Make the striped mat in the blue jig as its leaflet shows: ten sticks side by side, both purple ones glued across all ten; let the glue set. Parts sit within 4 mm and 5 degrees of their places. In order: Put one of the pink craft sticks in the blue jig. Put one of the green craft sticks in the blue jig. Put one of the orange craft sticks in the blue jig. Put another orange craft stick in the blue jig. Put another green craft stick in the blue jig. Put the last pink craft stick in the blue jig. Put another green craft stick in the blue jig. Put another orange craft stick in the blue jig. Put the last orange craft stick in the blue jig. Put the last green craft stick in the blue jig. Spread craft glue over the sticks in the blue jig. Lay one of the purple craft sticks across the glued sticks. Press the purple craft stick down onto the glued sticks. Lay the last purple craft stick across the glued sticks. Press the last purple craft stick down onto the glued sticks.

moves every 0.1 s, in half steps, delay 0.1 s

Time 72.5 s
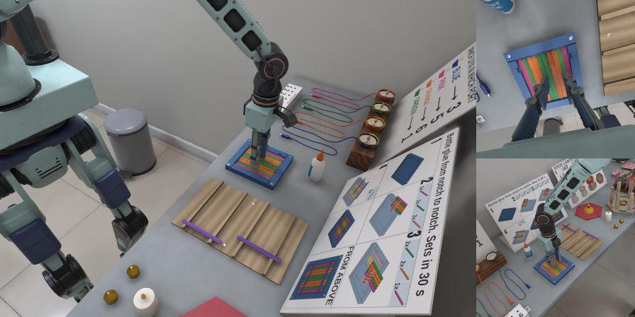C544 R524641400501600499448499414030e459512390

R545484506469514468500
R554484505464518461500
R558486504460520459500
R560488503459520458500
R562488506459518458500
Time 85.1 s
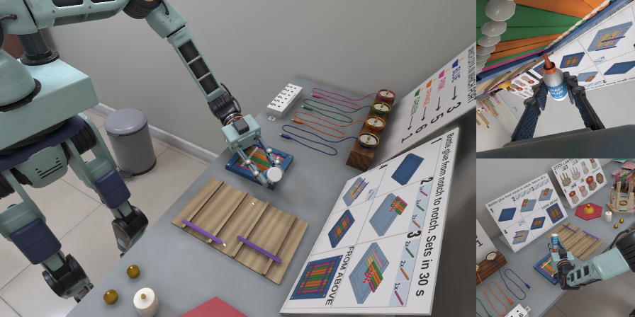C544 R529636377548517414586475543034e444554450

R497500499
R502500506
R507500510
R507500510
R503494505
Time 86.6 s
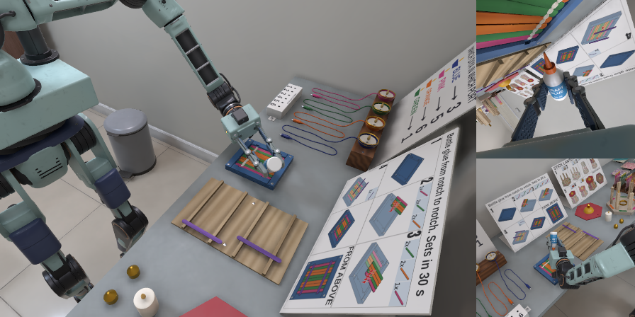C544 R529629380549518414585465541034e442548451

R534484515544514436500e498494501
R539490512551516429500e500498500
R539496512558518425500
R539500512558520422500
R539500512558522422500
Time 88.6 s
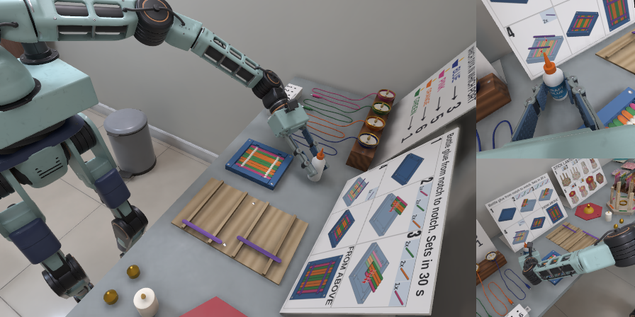C544 R563643391550547427417500444034e452566438

hold
hold
R500502500500500500526
hold
hold
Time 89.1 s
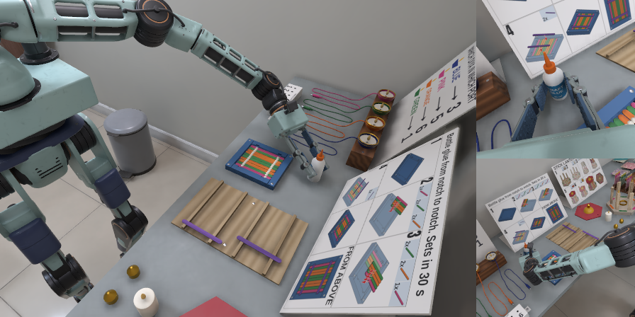C544 R563643391550547427417500444042e452566438

hold
hold
hold
R494498509
R482494527
R469486547
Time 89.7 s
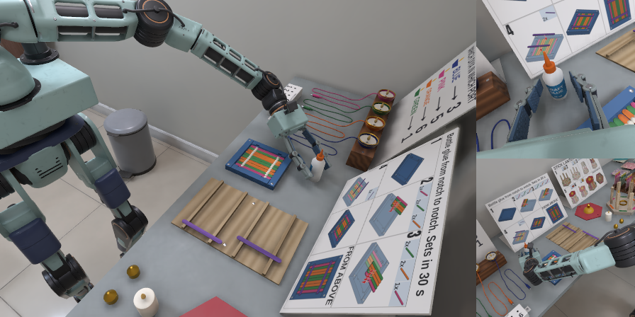C544 R562643392550547427417500444061e452566439

R461478560
R453476537505500504500
R446480488513496513500
R433484444520492523500
R417488423526488528500
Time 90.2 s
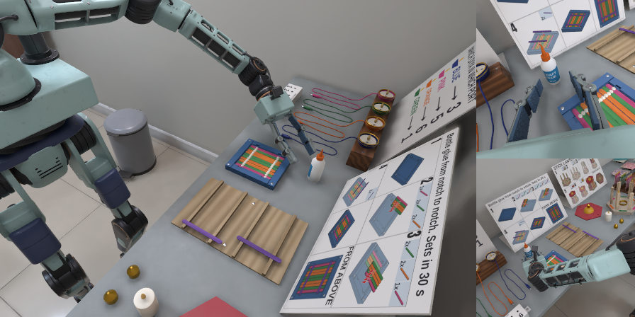C544 R551638400550552430419499442061e443553451

R403490414530486533500
R397492408532486536500
R400496409532486536500
R405498412531488535500
R408498417531488535500
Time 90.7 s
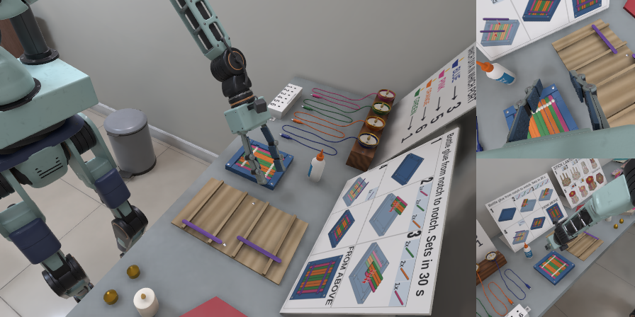C544 R524635376537583458430494428061e448506424

R416498422530488533500e506416298
R417498421528488531500e490442306
R418502425528488531500e481464318
R419502422528486531500e473480332
R421504426529486529500e473496357
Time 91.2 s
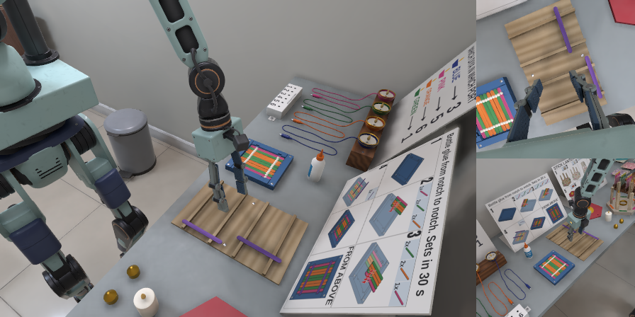C544 R503634357518596481440495420061e446493385

R429506434527490525500
R449508453521492520500
R477506477
hold
hold
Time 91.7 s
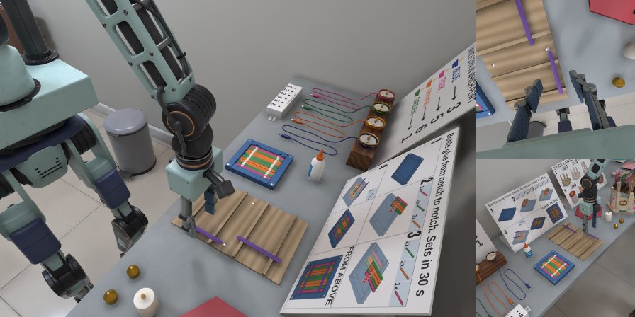C544 R489635343501600500449500414061e441493358

hold
R499518498501500502460
R499532498501500502460
R502536499500500500460
R500530500499500498467
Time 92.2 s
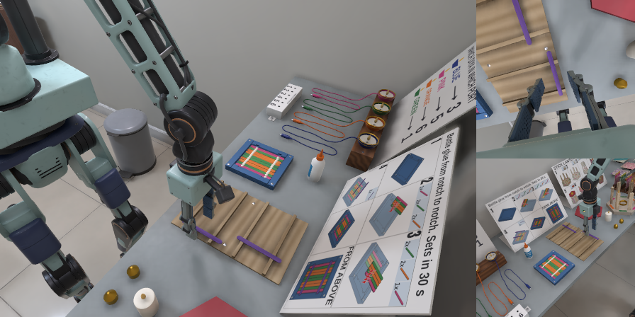C544 R488639343500600501449500414047e443496357

R500524500
R499518498
R502508499
R500502500
hold
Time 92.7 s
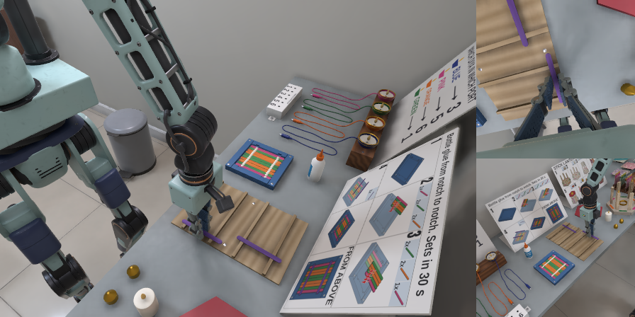C544 R489645343500600500449500414014e445500357

hold
R500500500500500500495
hold
hold
R500500500500500500497
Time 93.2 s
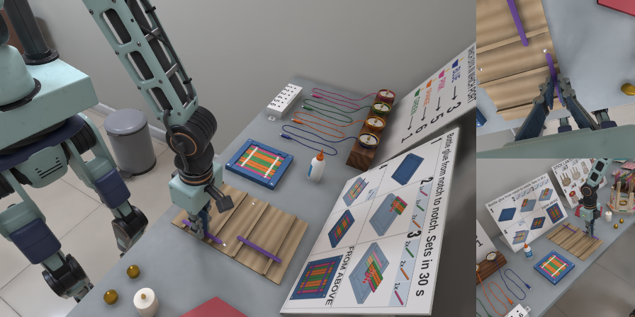C544 R489645343501600500449500414010e446500357

R500498500
R500488500
R502478503501498502500
R520476525500480500500
R541480550500460500500
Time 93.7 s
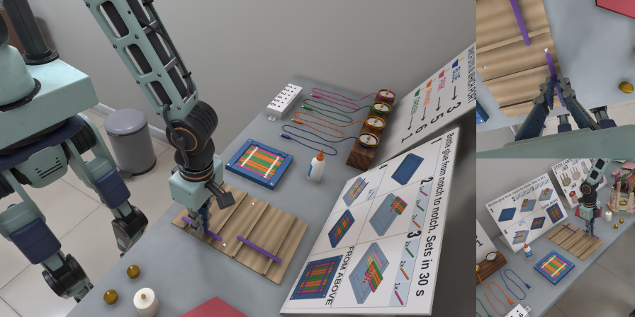C544 R489642343500600500450500413009e444498357

R563486576498440501500
R577490588498426501500
R581494598501420502500
R581496598503420501500
R581498598502420499500
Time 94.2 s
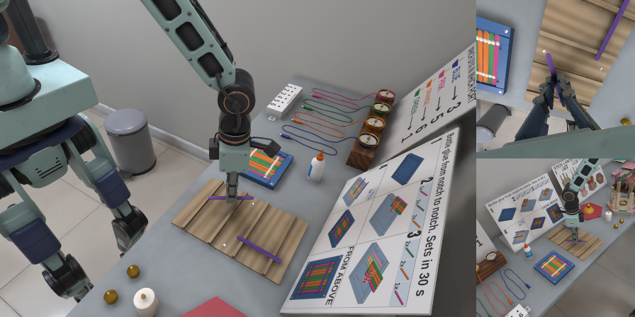C544 R507638366499600500511500401009e450501365

R582500599502420499500
R579504596500422500500
R580506593502422499500
R567510581502434499500
R551514562501450497500
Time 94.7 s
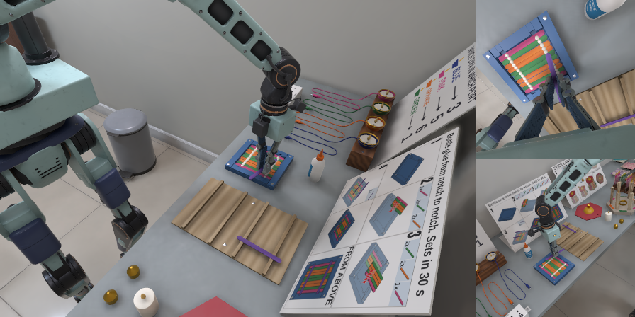C544 R529639392499600500575501434009e460515373

R528516534501472497500
R509514510501490497500
R500512500
R499508498
hold
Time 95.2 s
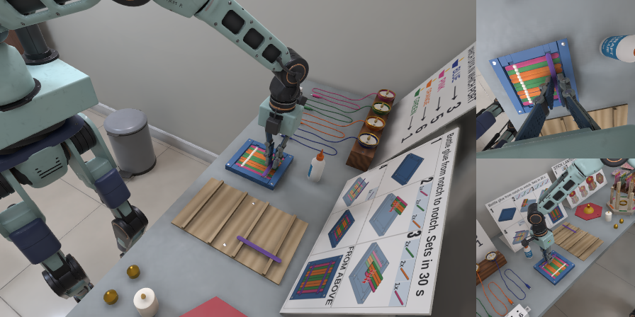C544 R534642398500600500586500449009e464524377

R500502500
hold
hold
R501502502497500502500
R501504502493500504500
R502504503
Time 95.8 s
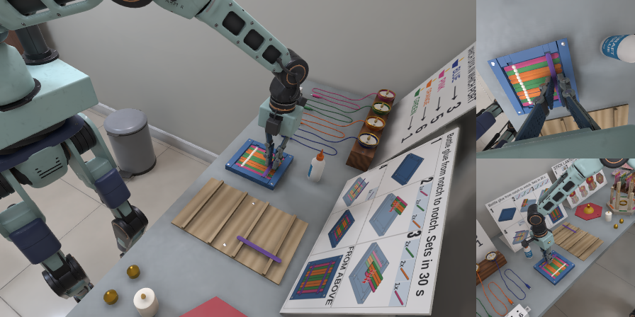C544 R534643398499600499586500449009e464525378

R503502501
hold
R500502500503500498500
R500502500505500497500
hold
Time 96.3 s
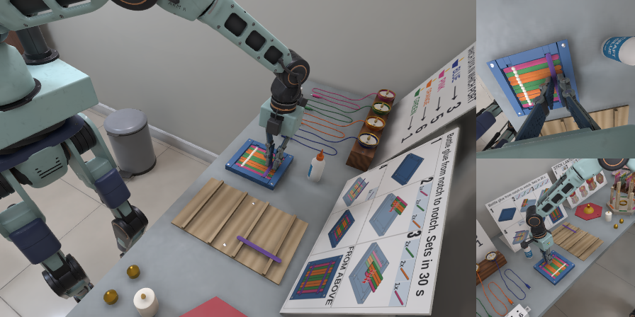C544 R534644399499600499586500449009e465526379

R499500498502500499500
hold
hold
hold
R501500502500500500505
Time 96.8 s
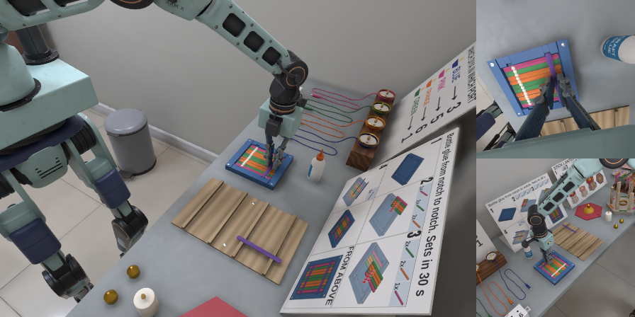C544 R534644398500600500586500449009e464525378

hold
hold
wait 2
R500496500
R496492501
R489492505
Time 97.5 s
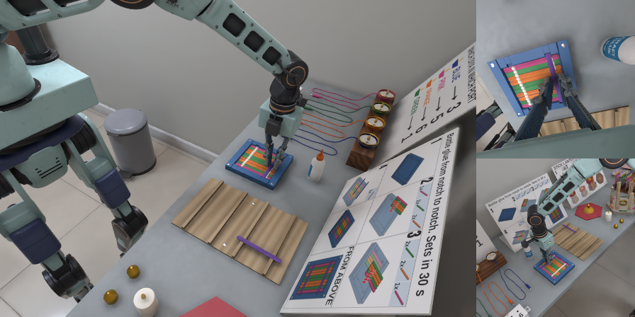C544 R534643398500600500586500449014e464525378

R484498508
R490506507
R497512502
R500512500
hold
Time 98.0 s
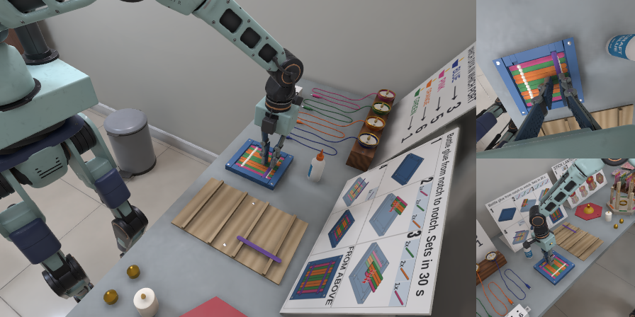C544 R532643400500600500586500449014e464523378

hold
R498496501
R498484497501504502500
R496478469500522500500
R489482437500542500500
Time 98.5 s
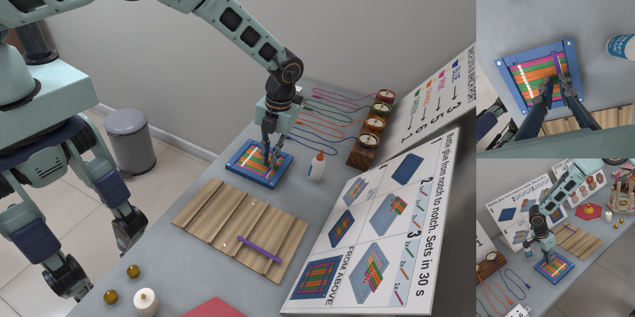C544 R532642400500600500586500448014e463522378

R486488408500560500500
R483492389500574500500
R483494381500580500500
R481496380500582500500
R480498381500580500500
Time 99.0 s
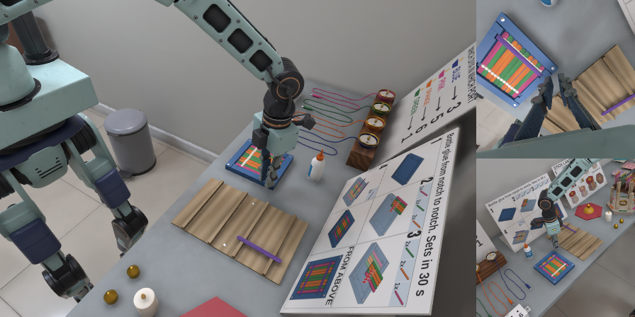C544 R528639375500600500543500410014e459515368

R479502384500578500500
R481506380498582501500
R482506384498578501500
R483510400498566501500
R487512424499552498500
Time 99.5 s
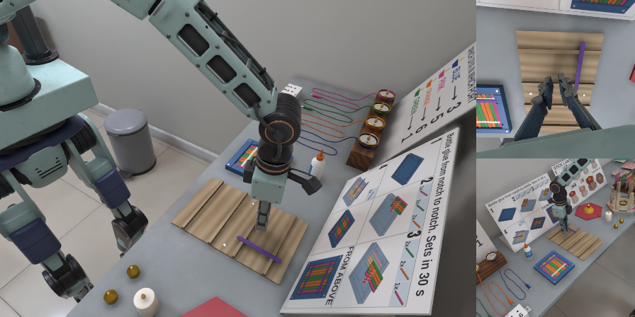C544 R523640343500600500469500405014e456516357

R495508457499530498500
R498502487
hold
R500500500
hold
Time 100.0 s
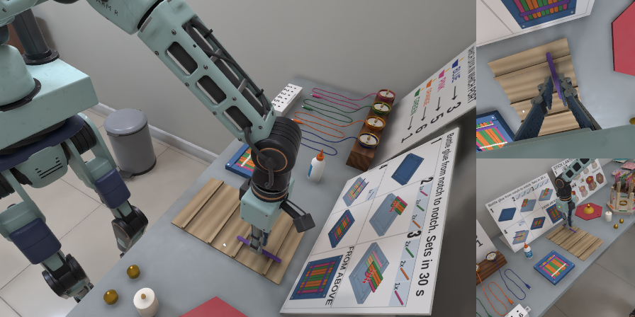C544 R521641332500600500447500415014e455518354

R498506501
R498514501
R498518501
R500514500
R500508500
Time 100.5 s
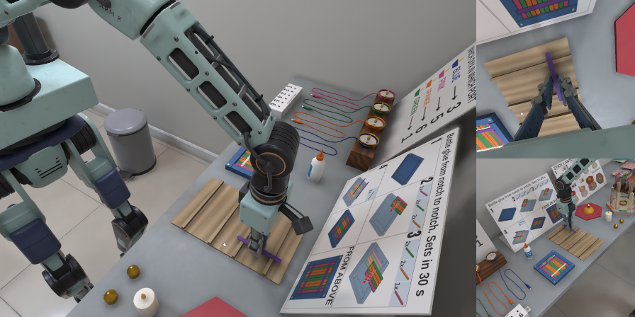C544 R521644332500600500447500415014e456519354

hold
hold
hold
R500500500500502500494
hold
hold
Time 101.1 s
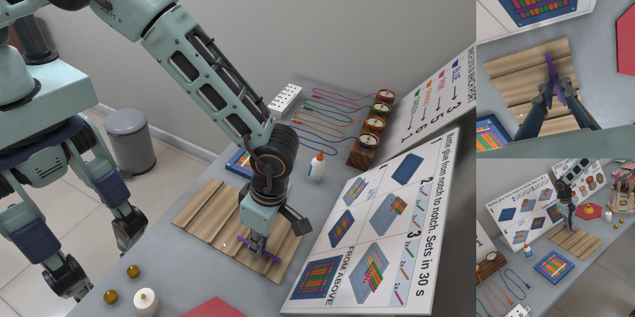C544 R521645332500600500446500416010e456520354

hold
R500494500
R500482500
R498476516500490500500
R497478543500474500500
R497484574500456500500
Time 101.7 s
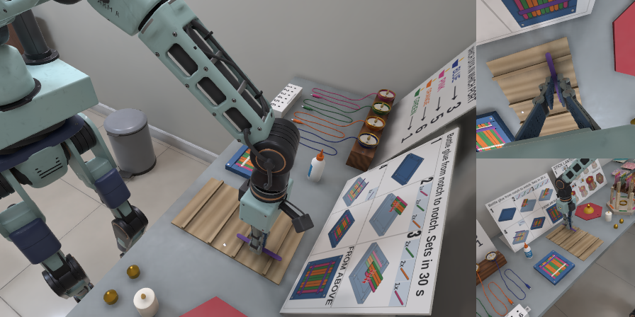C544 R521642333500600500449500414010e455517354

R498486598501442502500
R495490607499434503500
R496494612500432500500
R494496613501432502500
R495496610501434502500
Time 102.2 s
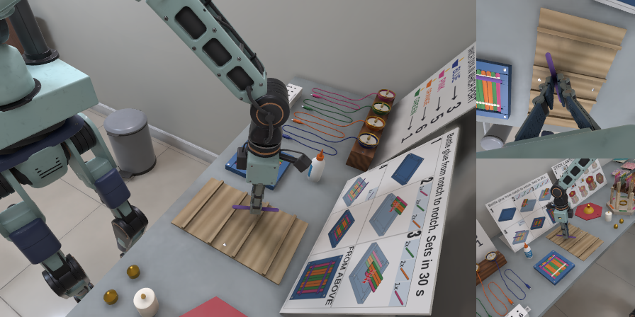C544 R520638359500600500500500400010e455510363

R495500610501434502500
R497500613503432501500
R496502612503432501500
R496504612500432500500
R495508603500438500500e511512534
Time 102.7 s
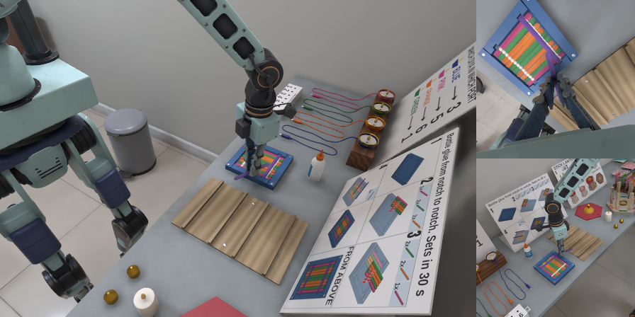C544 R518638389500600500559500420010e456508374

R496512583500450500500e511518524
R498516554503466501500e511518517
R500514524e508512509
R501512504e506510501
R501510497e503508498
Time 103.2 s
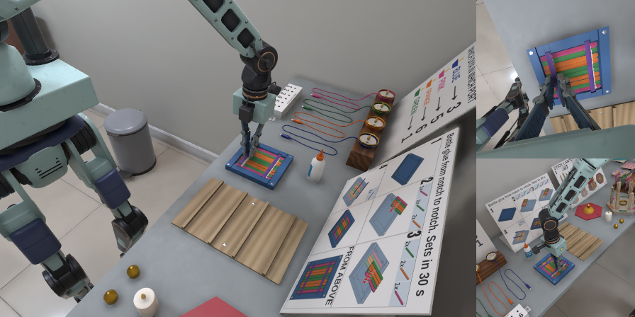C544 R518641408500600500586500449010e459512381

R500506500500500500500e502504499
R500502500
hold
hold
R500504500497500502500
R500506500493500504500
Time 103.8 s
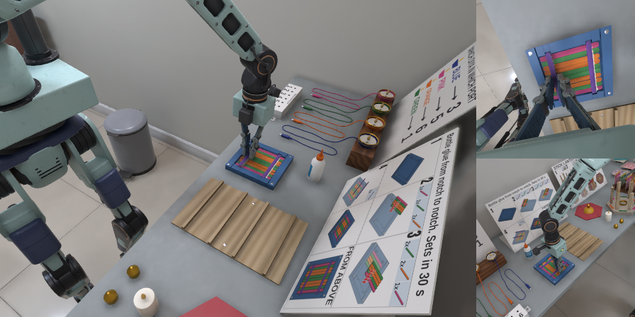C544 R518643408500600500586501449010e460513380

R501506502
hold
R500502500501500497500
R501502502502500496500
R500502500503500498500
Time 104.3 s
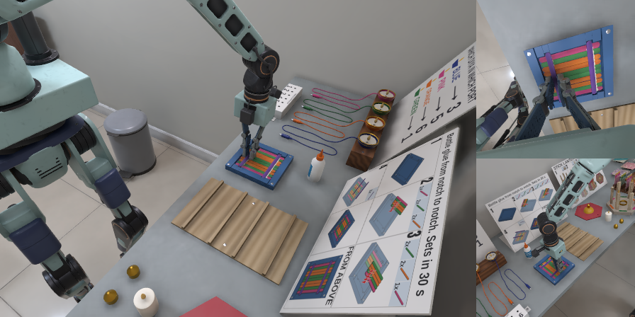C544 R518644408498600498586500449010e461514382

R500502500503500498500
hold
R500502500502500499500
hold
hold
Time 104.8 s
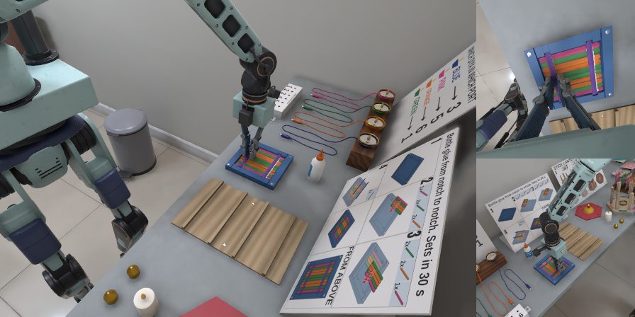C544 R518644408500600500586500449010e460514381

R500502500500500500504
hold
hold
hold
hold
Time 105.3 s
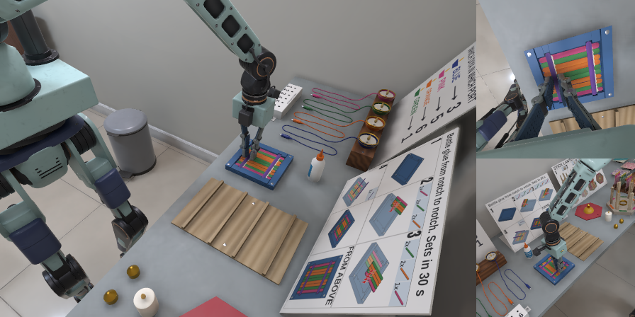C544 R518644408501600500586500449013e460513381

R500498500
R502492499
R508492494
R515496490
R512508492
R506514498
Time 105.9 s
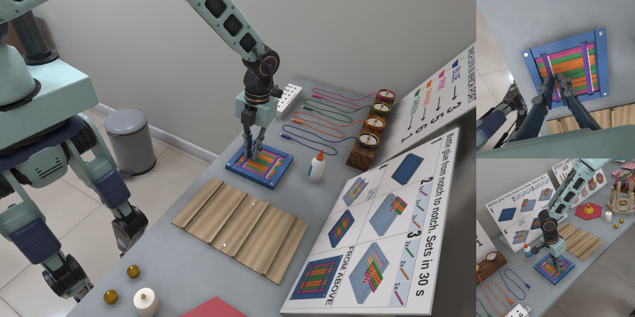C544 R520643407501600500586500449014e460514380

R500510500
hold
hold
R500494500
R500474500
R500446500
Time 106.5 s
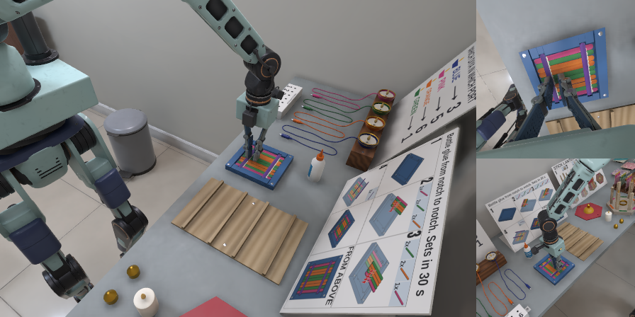C544 R520643407500600500586500449014e460515380

R500428500
R501420502
R501420502
R500430500
R500448500
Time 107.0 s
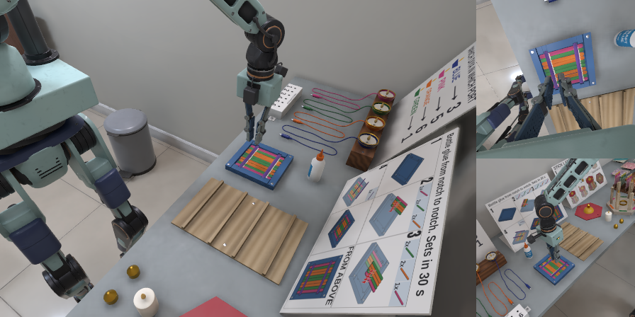C544 R520625407501600500586499449014e454503379

R500472500
R500492500
hold
R500500500
R500500500501500502540
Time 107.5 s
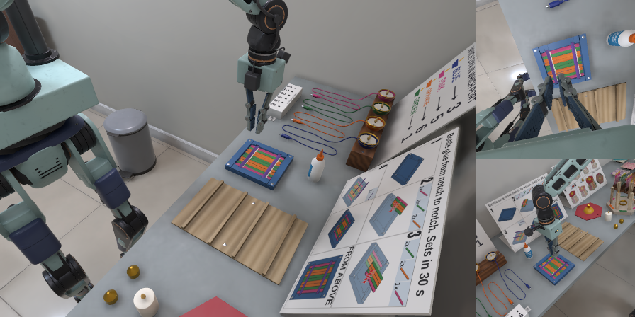C544 R520617407501600500586500449014e452500379

R500500500500500500540
R500500500500500500540
R500500500500500500540
R500500500500500500540
R500500500500500500540
